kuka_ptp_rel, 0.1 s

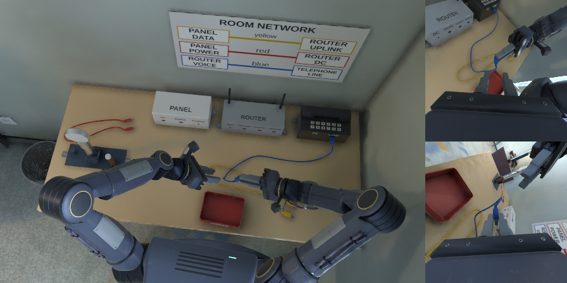R joints 33 41 16 124 67 46 -54, 392 -77 157, 21 93 -32, 35 23 91, 12. L joints 5 16 19 129 40 26 108, 367 24 231, 17 -69 -70, -77 -54 34, 29. Torso joints 550. Base. Camera -26 -39 1471, 38 6 -92, 13 -99 -1

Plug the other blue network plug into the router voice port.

R: PTP_REL {A1 0.13, A2 -0.09, A3 0.33, A4 0.32, A5 0.31, A6 -0.11, A7 -1.05}
R: GRIP(0.0)
L: PTP_REL {A1 -0.55, A2 0.38, A3 -0.17, A4 0.11, A5 -0.12, A6 -0.57, A7 0.92}
